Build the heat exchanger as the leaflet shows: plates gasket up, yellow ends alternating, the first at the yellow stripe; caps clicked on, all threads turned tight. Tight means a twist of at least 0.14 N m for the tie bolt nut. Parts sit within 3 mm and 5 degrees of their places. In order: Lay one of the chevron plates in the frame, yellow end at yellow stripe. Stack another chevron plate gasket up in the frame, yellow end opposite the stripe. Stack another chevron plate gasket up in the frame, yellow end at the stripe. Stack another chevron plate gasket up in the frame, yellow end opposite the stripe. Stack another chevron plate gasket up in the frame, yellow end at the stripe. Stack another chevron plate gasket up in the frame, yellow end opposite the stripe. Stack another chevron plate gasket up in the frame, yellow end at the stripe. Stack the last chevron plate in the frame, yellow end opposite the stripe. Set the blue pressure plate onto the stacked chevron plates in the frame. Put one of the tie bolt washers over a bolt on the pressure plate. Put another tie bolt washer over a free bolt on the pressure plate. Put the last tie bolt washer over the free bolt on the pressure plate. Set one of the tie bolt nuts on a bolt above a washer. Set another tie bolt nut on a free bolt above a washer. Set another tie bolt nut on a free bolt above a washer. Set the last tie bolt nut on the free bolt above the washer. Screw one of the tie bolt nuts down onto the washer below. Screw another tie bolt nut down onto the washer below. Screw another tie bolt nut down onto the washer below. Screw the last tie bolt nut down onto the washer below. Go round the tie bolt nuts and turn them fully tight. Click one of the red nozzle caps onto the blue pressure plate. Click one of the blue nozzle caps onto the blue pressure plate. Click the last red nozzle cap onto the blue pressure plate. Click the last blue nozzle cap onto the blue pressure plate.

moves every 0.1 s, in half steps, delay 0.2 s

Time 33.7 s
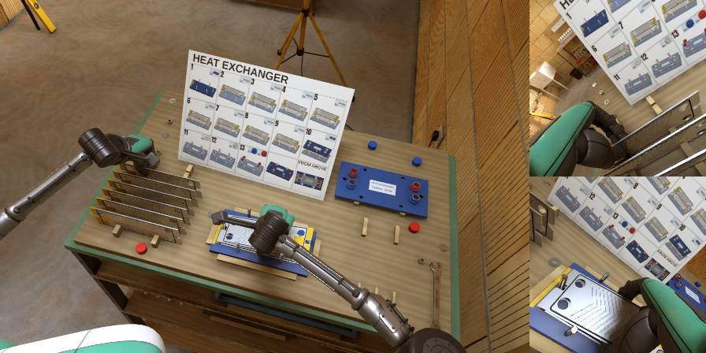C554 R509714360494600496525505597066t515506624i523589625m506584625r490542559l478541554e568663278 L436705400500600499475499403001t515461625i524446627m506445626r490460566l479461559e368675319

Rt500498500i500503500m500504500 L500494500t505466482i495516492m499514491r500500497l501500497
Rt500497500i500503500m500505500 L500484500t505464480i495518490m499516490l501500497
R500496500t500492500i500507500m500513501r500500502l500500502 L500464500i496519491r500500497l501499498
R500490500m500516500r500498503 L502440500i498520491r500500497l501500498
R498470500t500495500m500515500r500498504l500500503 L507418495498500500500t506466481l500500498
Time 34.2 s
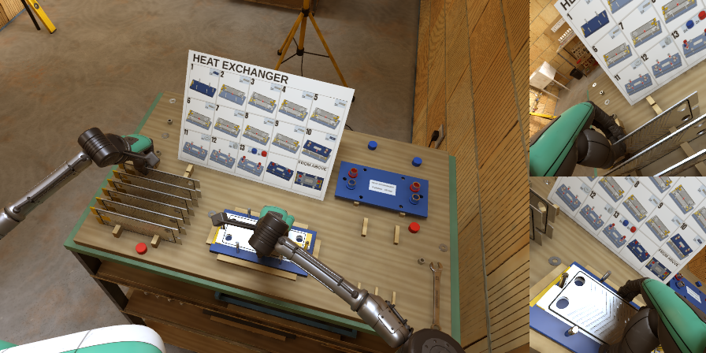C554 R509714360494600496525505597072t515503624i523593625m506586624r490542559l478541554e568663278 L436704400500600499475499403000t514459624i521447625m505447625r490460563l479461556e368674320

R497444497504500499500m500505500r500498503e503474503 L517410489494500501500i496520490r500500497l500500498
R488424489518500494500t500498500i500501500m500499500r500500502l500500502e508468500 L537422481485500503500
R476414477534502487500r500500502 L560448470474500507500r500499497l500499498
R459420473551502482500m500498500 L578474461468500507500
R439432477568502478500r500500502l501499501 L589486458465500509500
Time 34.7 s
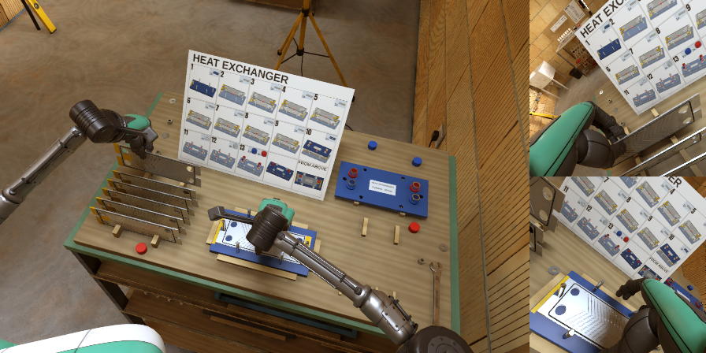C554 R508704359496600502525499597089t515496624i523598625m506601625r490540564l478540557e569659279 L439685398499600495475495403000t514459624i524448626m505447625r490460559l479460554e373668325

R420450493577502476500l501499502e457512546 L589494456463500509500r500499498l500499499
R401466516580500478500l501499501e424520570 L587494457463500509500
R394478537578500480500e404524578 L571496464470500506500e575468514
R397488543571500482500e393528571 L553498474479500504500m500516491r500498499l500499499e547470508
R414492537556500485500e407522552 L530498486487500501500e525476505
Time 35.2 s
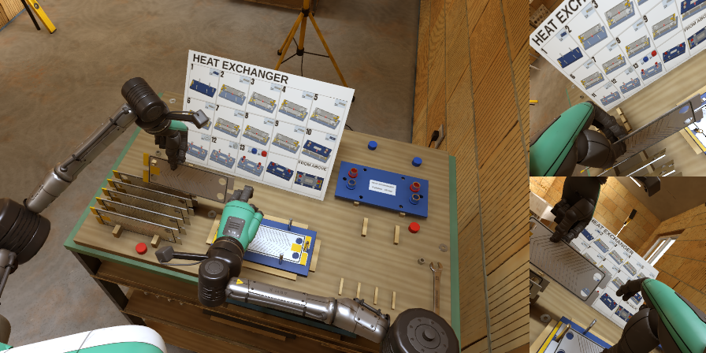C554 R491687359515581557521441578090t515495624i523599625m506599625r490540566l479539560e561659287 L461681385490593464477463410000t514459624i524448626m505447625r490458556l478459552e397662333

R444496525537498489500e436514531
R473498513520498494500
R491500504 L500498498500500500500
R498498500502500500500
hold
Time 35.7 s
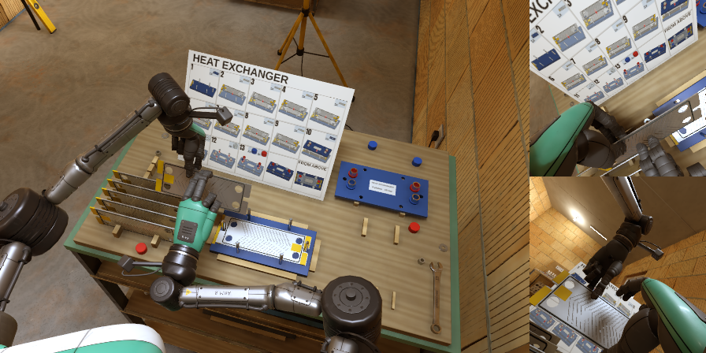C554 R473684368522547585512412545089t515495624i523599625m506599625r490540566l479539559e542664299 L468681381488588454478453415000t514459624i524448626m504447625r490457555l478458551e404657335

hold
R496502507498500502500
R497506516493502503500
R497510526491504504500
R497514532491504504500t500504500i500495500m500497500
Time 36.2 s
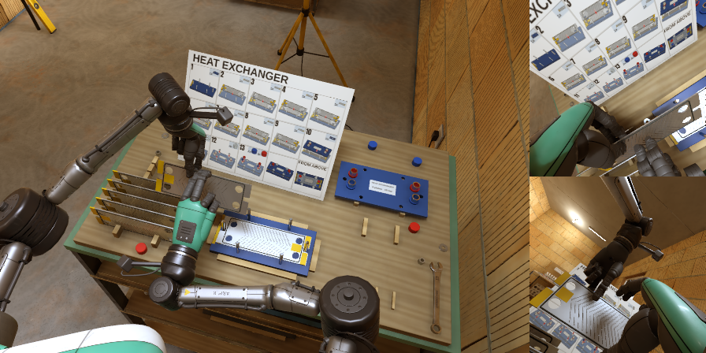C554 R473684369522547585513412546089t515495624i523599625m506599625r490540566l479539559e540665299 L468681381488588454478453415000t514459624i524448626m504447625r490457555l478458551e404657335

R498514528493502503500t500506500i500493500m500494500
R500512520i500493500
R502506511t500505500i500493500m500494500
R503502505t500506500i500493500m500495500
Rt500506500i500498500m500495500
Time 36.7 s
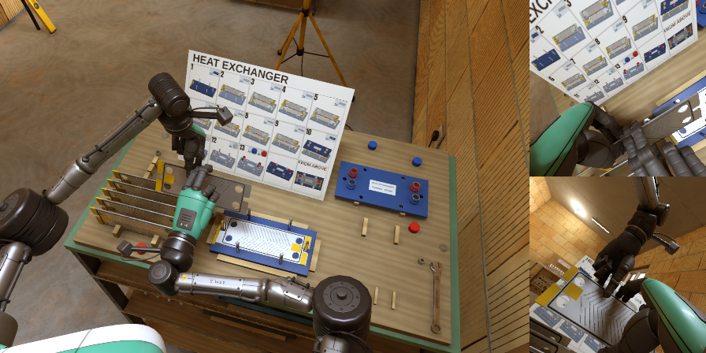C554 R473687376523553582516415550077t515500624i523592625m506594625r490540566l479539559e538666300 L468681381488588454478453415000t514459624i524448626m504447625r490457555l478458551e404657335

Rt500501500m500495500
Rm500495500
Rt500503500i500497500m500499500
Rt500509500i500494501m500499500r500501498l500500499
Ri500495501r500500497l500500497
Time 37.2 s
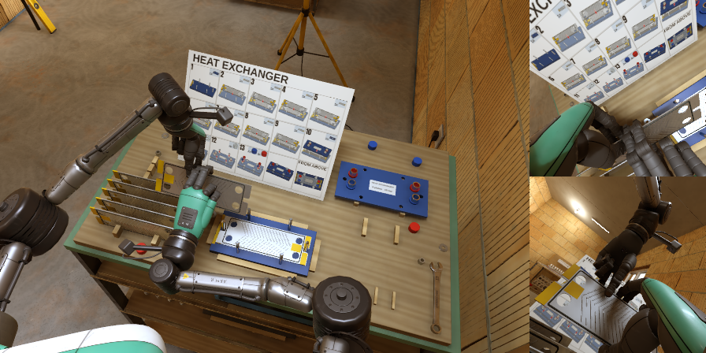C554 R473687376523553582516415550071t515503624i523590625m506588625r490540566l479539559e538666300 L468681381488588454478453415000t514459624i524448626m504447625r490457555l478458551e404657335

Ri500494501m500497500 Lt505466481i495520489
Rr500500497
Rr500500497l500500498
Rl500501498
hold
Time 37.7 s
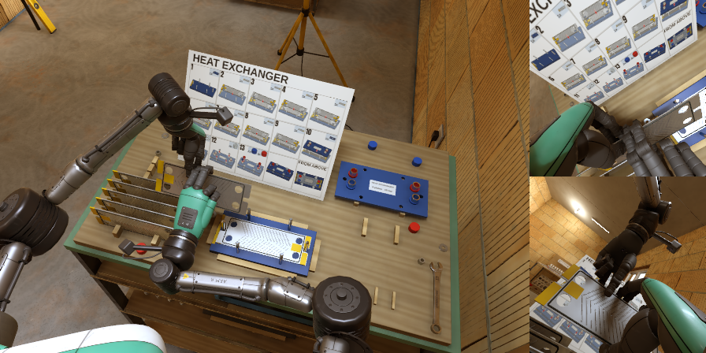C554 R473687376523553582516415550068t515505624i524589625m506588625r490540562l479539556e538666300 L468681381488588454478453415000t514459624i523448625m504447625r490457555l478458551e404657335

Rr500501499l500501498
Lt504474487i497516493m501513493
Lt501491497i499505498m501504498
Rr499501499 L500498502t500501500i500499500m501500500
Li500499500m502498500
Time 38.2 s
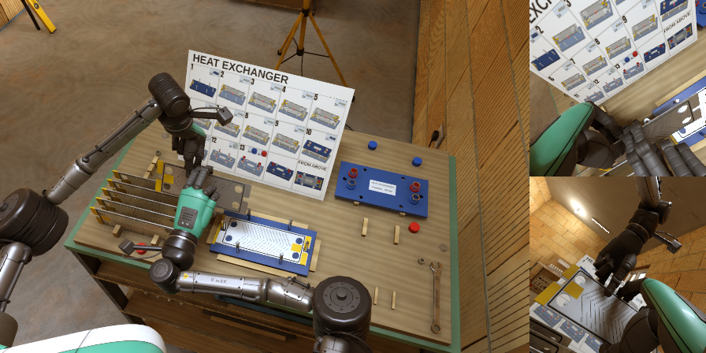C554 R473687376523553582516415550068t515505624i524589625m506588625r490541560l478541553e538666300 L468681381488588454478453415000t513460624i522447625m501447625r490457555l478458551e404657335

L500496500t500501500i500498500m500498500
L501488504t500501500i500498500m500498500
L497476512t500503500i500496500m499497500
R502498498 L481468521i500497500
R509498498498500500500 L457466528
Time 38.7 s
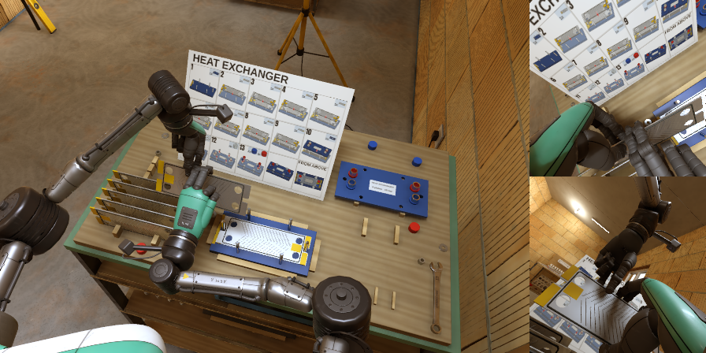C554 R473688376523553582516415550068t515505624i524589625m506587625r490541559l478541553e538666300 L468679382488588454478453415003t513462624i522444626m503443625r490457555l478458551e405657335

R524498491491500502500e526488491 L424484529509500498500t501501500i501498500m502500500r500502504l501502503
R541498482480500506500e549482482 L400510526517500496500t501501500m503500500l501503505
R562496470459498510500e575476467 L392544518534500493500t501501500m503499500r500502507l500501503
R578496459440498514500e590470454 L399566511547502490500t501501500r500501504l500501505
R589498458427498517500e589466445 L413576504551504490500
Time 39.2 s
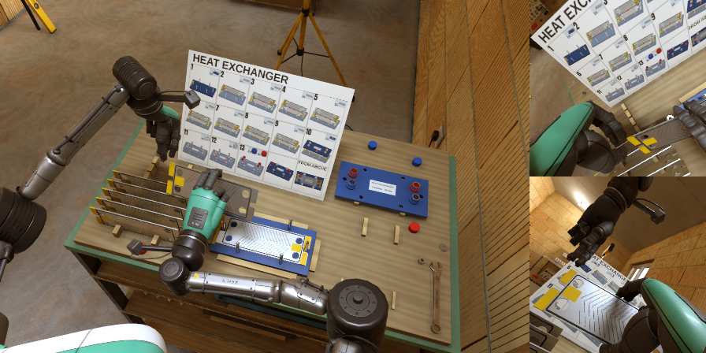C554 R481688372520566573519425563068t515505624i524589625m506586625r490541559l478541553e548663296 L448679390491594466476465409009t514465624i523441626m505441625r490459560l478460555e388659332

R592506462421498518500t502507501i499495500m500501500e578468443 L431574499547502490500r500500502l501501504
R590518472422498518500e560474449 L457558499532502493500
R582530481428500519500e541484462 L478536499517502496500r500500502
R562542489446500515500m500499500 L494518501506500499500r500500502l500500501
R538544494467500509500 L500506502502500500500
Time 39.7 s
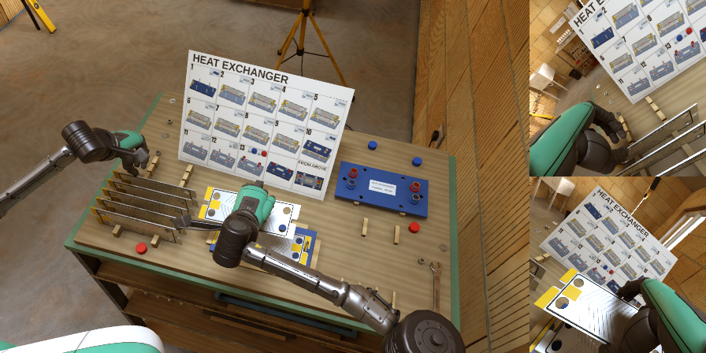C554 R502692362507597522525477594068t516505625i524589625m506587625r490541559l478541553e564657284 L433694392499600499473499404010t515465624i523440626m506440625r490459564l479461559e363669318

R517538496485500505500 L500500500
R505524497
R500512498
hold
R500500500
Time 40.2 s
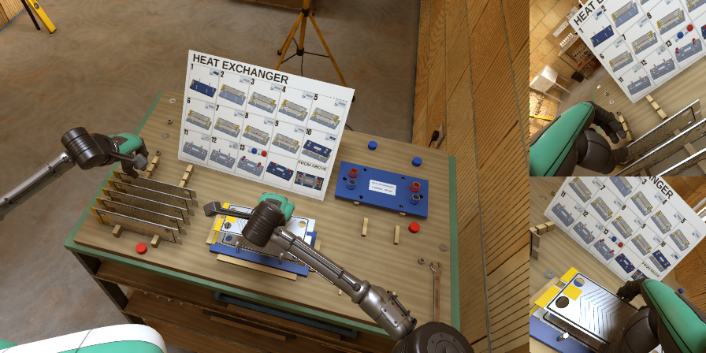C554 R509701360500600501525499597068t516505625i524589625m506586625r490541559l478541553e568658280 L433696392499600501473501404010t515465624i523440626m506440625r490459566l479461560e361670317

hold
Rt500507500
R500502498500500502500
R500506498501500506500
R502514498502500511500
R504518501501500513500
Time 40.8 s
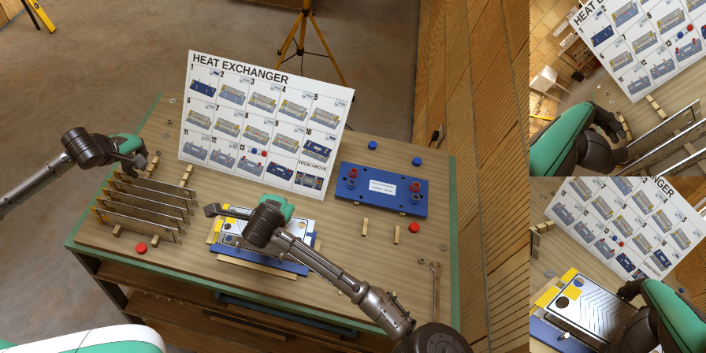C554 R509702360499600501526500597068t515505625i524589625m506586625r490541559l478541553e568659280 L433696393499600501473501404010t515465624i523440626m506440625r490459566l479461560e361669317

R504522501501500513500
R504522499501500513500
R502524498
R500524498
R500526500 L500502500
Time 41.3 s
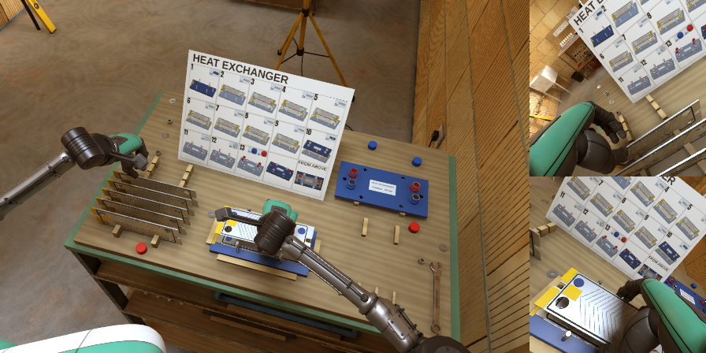C554 R509708360488599502525501597068t515505625i524589625m506586625r490541559l478541553e571663275 L433696393499600501473501404010t515465624i523440626m506440625r490459566l479461560e361669317

R500528500t500505500i500496500 L500508500
R500522500t500502500i500499500 L502520502
R500514498t500499500i500501500m500501500 L502530502500500498500
R500506500t500499500i500501500m500502500e502496500 L502534500
Rt500498500i500502500m500503500 L502530500t500498500i500503500m500502500
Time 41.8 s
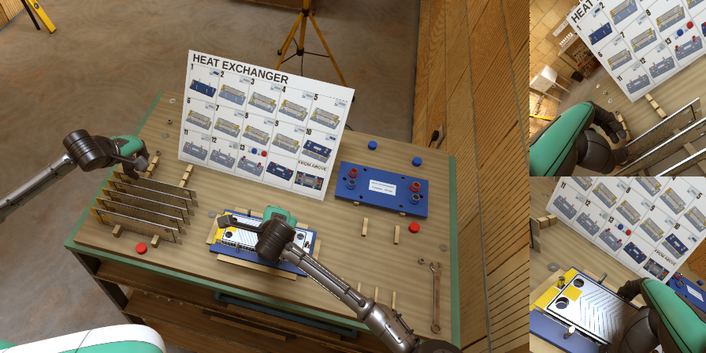C554 R509714360488599502525501597069t515504624i524590625m506586625r490541559l478541553e570665275 L433699393499600501473501404010t515465624i523440626m506440625r490459566l479461560e361670316

R500498500t500498500i500502500m500504500 L502520500t500496500i500505500m500505500
R500490500t500494500i500505500m500509500r500500501l500500501 L500512500i500506500
R500466500500498500500t500494500i500506500m500511500r500500502l501499503 Lt500496500i500506500m500505500
R498444500499494496500t500499500i500501500m500505500r500500503l501498503 Lt500496500i500505499m500505500
R492428500497482483500t500497500i500503500m500504500r500501503l501499503 Lt501495498m500502498
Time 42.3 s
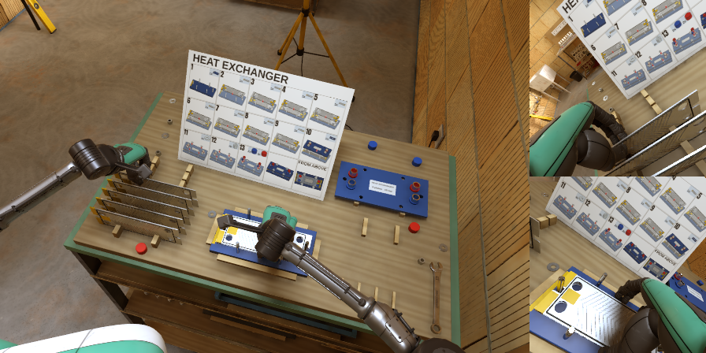C554 R509713360488599502525501597080t515499624i524595625m506594625r490541560l478541554e570664275 L434705393500600501473501404002t515462624i523445626m506445625r490459566l479461560e361672315

R484422501495466468500t500497500m500501500r500500502l500499502 L500496500t502480491i498509495m500508495r500500498l500500498
R475428501490444449500r500500502l500500502e470442545 L500488502498500500500t504468483i496515492m499513491r500500497l501500497
R469438500488428434500r500500502l500500502e458438552 L500472500t505466481i495518491m499515491
R465446499487420428500r500500502e450438553 L500446500t505467482r500500497l501499497
R466452495488416424500e452440543 L503422497r499500497
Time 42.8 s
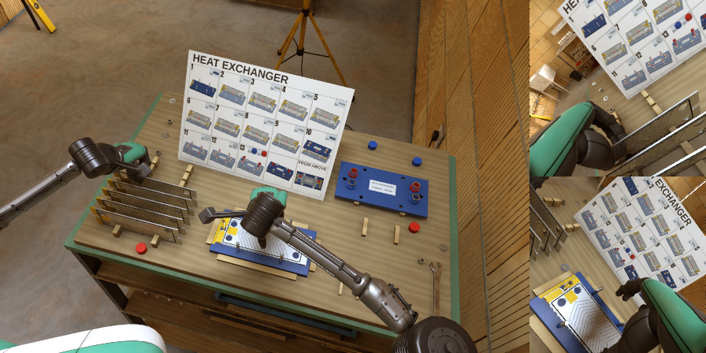C554 R506693360524597498488505599089t515495624i524599625m506599625r490541564l478539558e565652284 L434702393500600500473500404000t515459623i524447625m506447624r490459563l479461557e361671316

R468454495488414424500r500499501 L516408493l500500498
R469458493486414423500 L532412486496500499500r500500497l500500498
R464470496486416423500 L558438478494500501500e543478536
R455484499485414425500 L578462472491500502500r500499497l500499498
R448500505483414427500 L591478466489500502500
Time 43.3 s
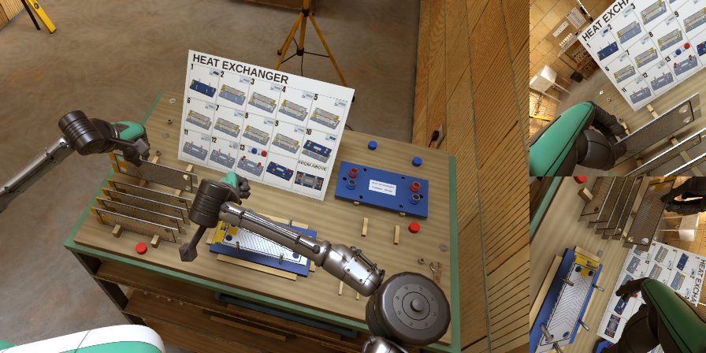C554 R499681360574561528438545565090t515494624i524599625m506599625r490540566l478539559e552638294 L440682390500600498473498404000t515459623i525448625m504447624r490459559l479460554e367666322

R443512508482414429500 L593482465489500502500
R439516509481412428500e449474520 L593484465489500502500i494518491r500499499l500499498
R441516510481412428500e450472514 L587486465491500502500
R445514511482416433500 L567490471493500503500
R450512512484424439500 L547490481496500501500r499499499
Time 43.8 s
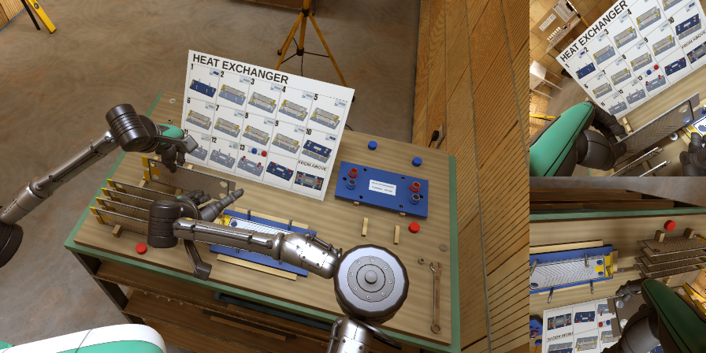C554 R483682364559522578458590507090t515494624i524599625m506599625r490540566l478539559e538631299 L463678381497599489473489404000t515459623i525448625m504447624r490458557l478459551e386664331

R463510509488442452500 L522496490
R476506505491462467500 L507498497
R487502503495480485500
hold
hold
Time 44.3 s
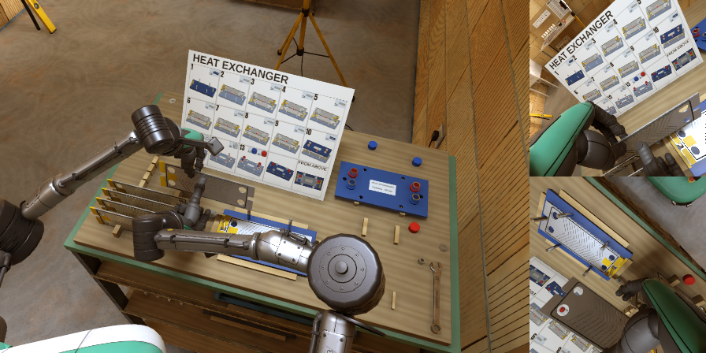C554 R473684367525515596497599486090t515494624i524599625m506599625r490540566l478539559e533628300 L469677378497599487473487405000t515459623i525448625m504447624r489457556l478459551e392663332

Lt505467482i494519490
hold
R501500506500502502500
R503500517497502505500
R504502528496500507500
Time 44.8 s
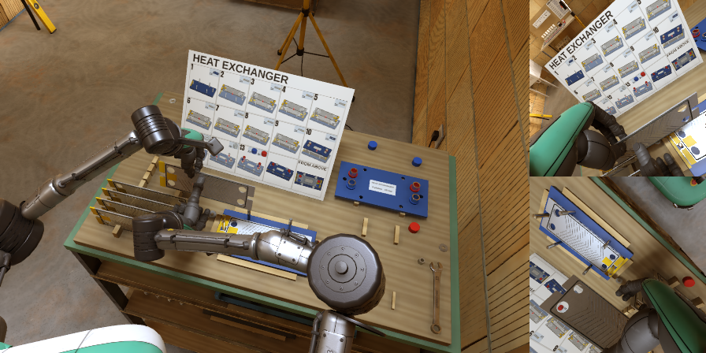C554 R473684368525515596496599486090t515494624i524599625m506599625r490540566l478539559e533628300 L469677378497599487473487405000t514459623i523447625m504447624r489457556l478459551e391663332

R507502536496500507500t500503500i500496500m500497500
R505502532t500505500i500494500m500495500
R505502524500500502500t500505500i500494500m500495500
R502502511t500505500i500494500m500495500
R501500504t500505500i500494500m500495500
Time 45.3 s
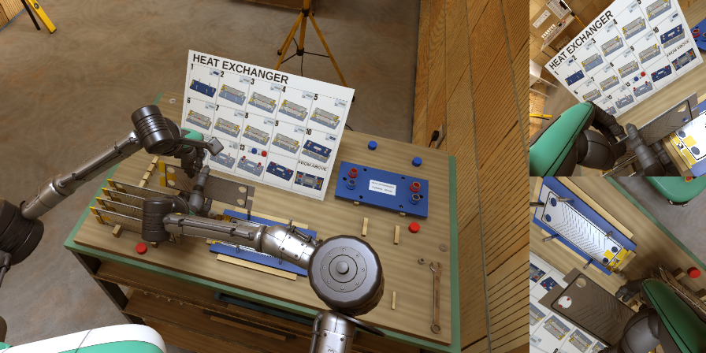C554 R474685376525518595491598483080t515499624i524593625m506595625r490540566l478539559e533630301 L469677378497599487473487405000t514459623i523447625m504447624r489457556l478459551e391663332

Rt500505500i500499500m500495500
Rt500504500m500495500
Rt500499500m500495500
Rt500501500i500498500m500499500
Rt500506500i500496500m500499500r500500499l501500499 Lt504468482i495520490m501515492
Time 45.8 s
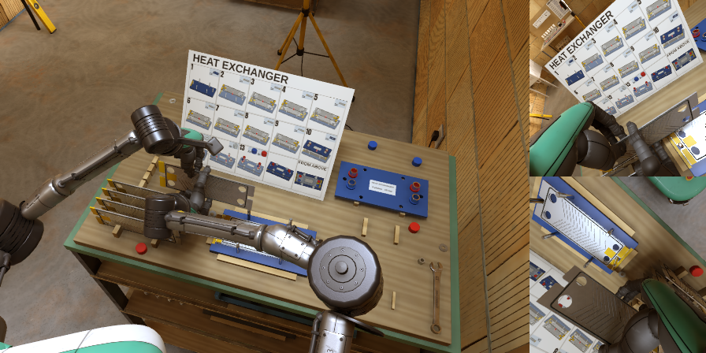C554 R475685376525518595491598483071t515504624i524591625m506589625r490540566l478539559e533631301 L469677378497599487473487405000t514459623i523448625m504447624r489457556l478459551e391663332

Rm500499500r500500497l501500497
Ri500495501m500497500
Rt500506500i499495501m500497500r500500497 Lm499514492
Ri499495500m500497500r500500497l500501498
Rt500506500
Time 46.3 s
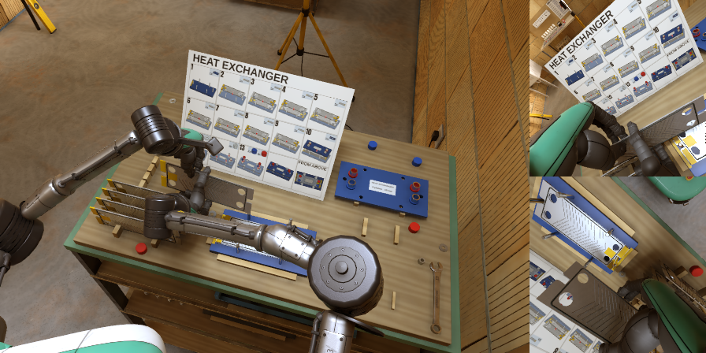C554 R475685376525518595491598484067t515506624i524589625m506587625r490540563l479539557e533631301 L469677378497599487473487405000t515459623i525448625m507447625r489457556l478459551e391663332

Rr500501498l500501498 Lm503517490
Rr500501498
Lt503475488i495515493m503516491
Lt501491497i498505498m500505498
L500496500t499501500i501500500m497500500
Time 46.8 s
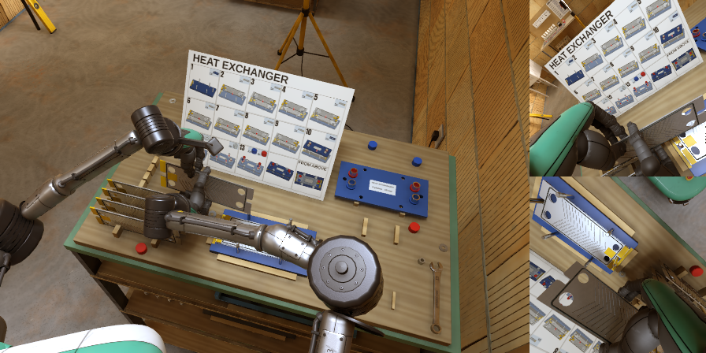C554 R475685376525518595491598484065t515506624i523588625m506585625r490541560l479540554e533631301 L469677378497599487473487405000t514459623i523448625m505447625r489457556l478459551e391663332

Lt500501500i502499500m497499500
L500494500t500501500i501498500m498498500
L500486500t500501499i501498499m499497499
L497474503t500503500i501495500m499496500r500501502l500501501
R502500498 L478464510
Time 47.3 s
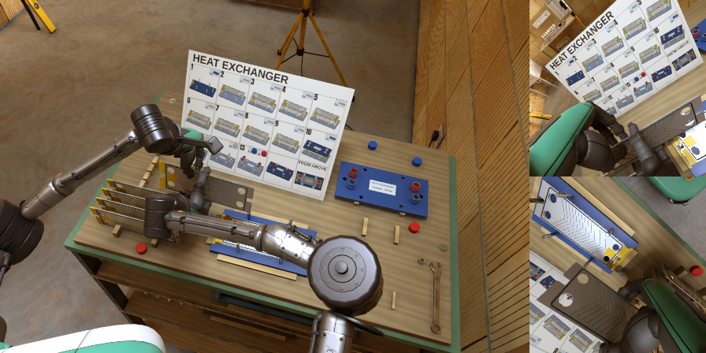C554 R475685376525518595491598483065t515506624i523588625m506585625r490541559l479540554e533631301 L469676378497599487473487405002t514462624i524445625m502445625r489457556l478459551e392662333

R509500496 L454462515m502499500r500501504l501502502
R523498487500502502500 L424482521t501501500i499499500m503499500r500501504l501501505
R538496475501506504500e538488484 L404512520502502498500t501501501i499499500e421508475
R548494467504522517500e545488479 L396546517508500500500m503499501
R551490462510542531500e545500481 L402570510513500499500r500500502l500500502
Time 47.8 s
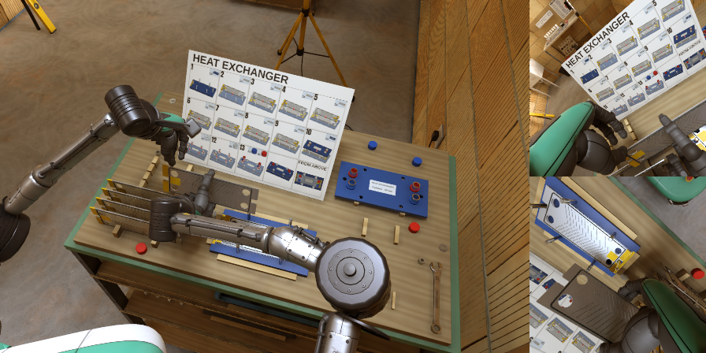C554 R479685373526518595489598484065t515507624i523589625m506585625r490541559l479540554e538630299 L455671383497599488473488405009t514465624i524441625m504441625r490459561l478461556e382661330

R544486466512564548500e533512489 L411586506515500497500
R534484475516580561500e522518494 L421592504513500497500r500500502l500500502e445522460
R530478482519588565500e517518496 L442578504511500498500r500500502e439518448
R530478482518590567500e520518494 L461558502r500500502l501500502
R534478485520590570500e522514490 L482530500504500499500
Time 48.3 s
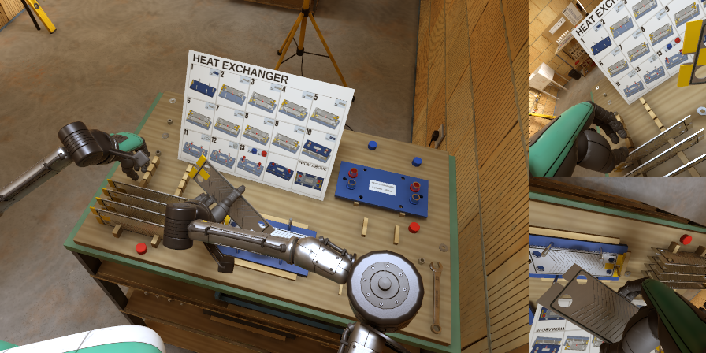C554 R490682365561527575450586510065t515507624i523589625m506585625r490541559l479540554e545631296 L435690385499600498473497404010t515466625i524440625m506441626r490459563l478461558e362667318

R534484487520590570500 L494512499r500500501
R534496493518590569500 Lr500501501
R533510499518590569500
R530518502518588571500
R530524504519588572500e540540476
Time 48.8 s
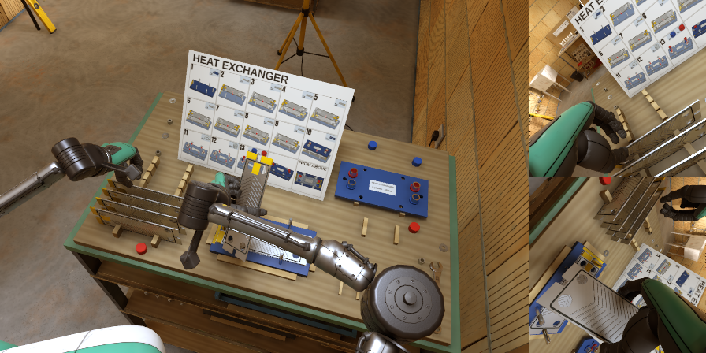C554 R500681360570569518445536575065t515507624i523589625m506585625r490541559l479540554e554639293 L431696386500600501473501404010t515466625i524440625m506441626r490460566l479461560e356668313

R532528505519588572500e541542472
R532530503518586569500e542546466
R531534500517576563500e541546462
R525540499515564554500e537542461
R515550497509544537500
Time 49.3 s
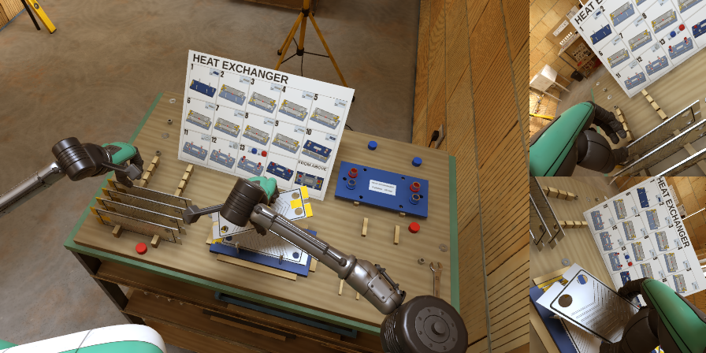C554 R506689360524597496499504600065t515507624i523589625m506585625r490541559l479540554e562648287 L431696386500600501473501404010t515466625i524440625m506441626r490460566l479461560e356669313

R506550499504524519500
R500542500
R500528500
R500512498
R500502498
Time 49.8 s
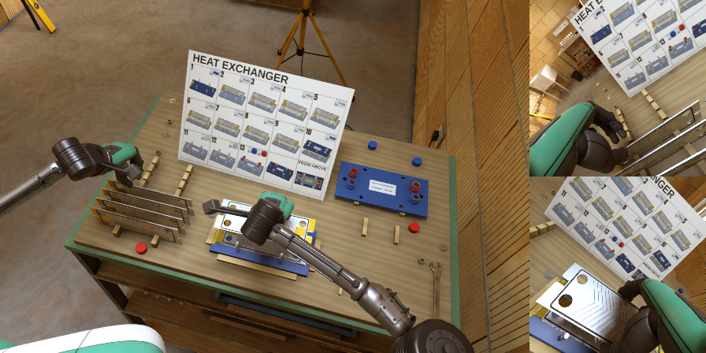C554 R508701360500600499526501597065t515507624i523589625m506585625r490541559l479540554e567657281 L431696386500600501473500404010t515466625i524440625m506441626r490460566l479461560e356668313

hold
hold
R500502500500502500500
R500508500498502502500
R500516498495502503500
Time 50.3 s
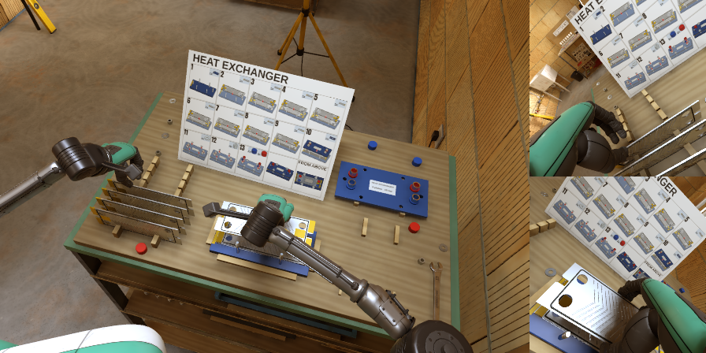C554 R508702360500600499525501597065t515507624i523589625m506585625r490541559l479540554e567658280 L431696386500600501473500404010t515466625i524440625m506441626r490460566l479461560e356668313

R500520498493502503500
R502524498493502503500
R502524500
R500524500
R500524498498500500500t500504500i500497500 L500500500
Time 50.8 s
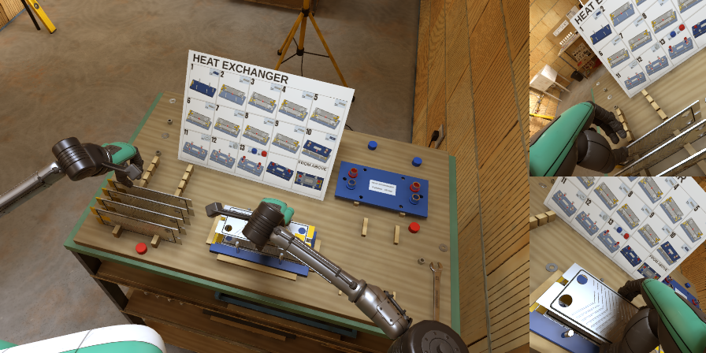C554 R509708360498600495527506596065t515507624i523589625m506585625r490541559l479540554e567660281 L431696386500600501473500404010t515466625i524440625m506441626r490460566l479461560e356668313

R500522498t500501500i500499500 L502508500
R500518500t500499500i500501500m500501500 L502520500
R500510500t500499500i500501500m500502500 L502532500
R500504500t500498500i500502500m500503500 L502536502t500496500i500503500m500503500
Rt500498500i500502500m500504500 L500530500t500494500i500505500m500506500
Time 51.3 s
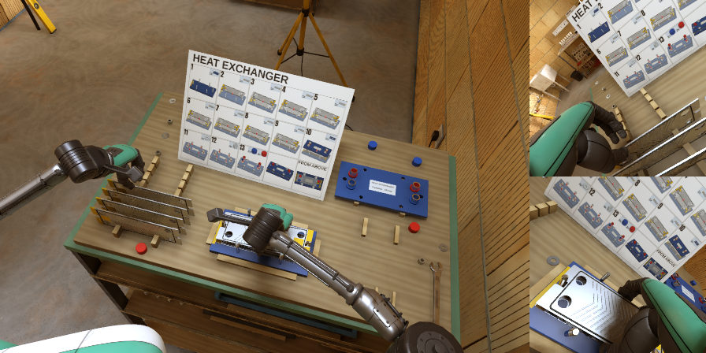C554 R509713360498600494527506596067t515505624i524590625m506584625r490541559l479540554e566663281 L431700386500600500473500404010t515466625i524440625m506441626r490460566l479461560e356670312

Rt500495500i500505500m500509500r500500501l500500501 L500522500t500494500i500505500
Rt500491500i500508500m500515500r500500502l500499502 L500512500t500494500i500506500m500506500
R500498500t500493500i500505500m500516500r500500503l500499504 Lt500497499i500502500m500501499
R500488500m500512500r500501503l501499504e502488502 Lt502484494i498506497m500507496r500500499l500500499
R500472500502500500500t500498500i500501500m500503500r500500502 L500500500t504471486i496512494m499513492r500500497l500500497
